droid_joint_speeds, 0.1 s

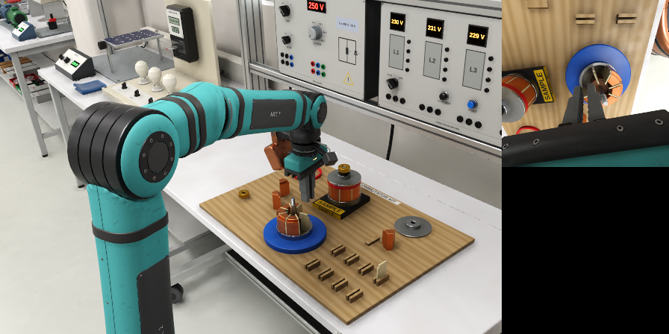R joints -32 3 107 0 69 -79, 575 327 126, 0 1 -100, -93 -37 0, 9. Camera 30 -612 796, 35 81 -47, 90 -44 -9

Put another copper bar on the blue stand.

[-0.13, 0.29, -0.36, -0.01, 0.05, 1.91, 0.92]
